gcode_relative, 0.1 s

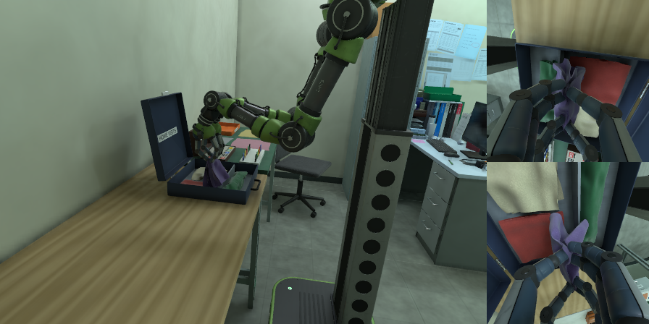R 539 -32 971, -19 20 -96, -98 0 19, 0, tips 0 -6 143, 12 8 144, -12 7 147. L 539 49 979, -20 0 -98, 98 1 -20, 0, tips 0 6 143, 12 -12 144, -12 -9 147. Base. Camera 224 1186 1356, 14 -94 -31, -99 -17 5

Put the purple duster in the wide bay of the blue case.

T1 G91 G1 X5.3 Y-0.1 Z-2.0 A-0.3 B-0.2 C0.2 S0.0
T2 G91 G1 X5.2 Y0.1 Z-2.6 A-0.2 B-0.2 C0.2 S0.0
